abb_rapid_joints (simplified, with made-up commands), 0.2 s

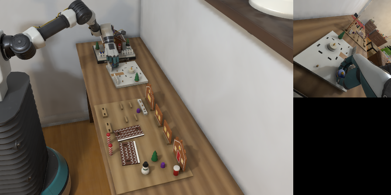R joints -42 127 78 122 -79 162, 360 -617 34, 0 1 -100, -98 -22 0, 21, tips 15 28 125, 24 64 125, 6 64 126, -10 43 56, -22 42 51. Torso joints 185. Base. Camera -1203 -581 955, 79 -13 -60, -13 -99 3
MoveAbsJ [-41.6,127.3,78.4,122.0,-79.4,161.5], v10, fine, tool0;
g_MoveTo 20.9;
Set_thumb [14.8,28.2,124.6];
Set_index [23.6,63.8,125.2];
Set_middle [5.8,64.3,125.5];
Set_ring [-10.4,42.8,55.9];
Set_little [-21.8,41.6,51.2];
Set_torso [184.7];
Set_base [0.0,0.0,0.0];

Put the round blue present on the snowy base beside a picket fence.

MoveAbsJ [-41.7,127.3,78.4,122.0,-79.3,161.5], v10, fine, tool0;
g_MoveTo 23.2;
Set_thumb [14.8,26.0,124.6];
Set_index [23.6,65.8,125.1];
Set_middle [5.8,66.4,125.5];
Set_ring [-10.5,42.5,56.0];
Set_little [-21.1,40.8,51.8];
Set_base [0.0,-0.1,0.0];
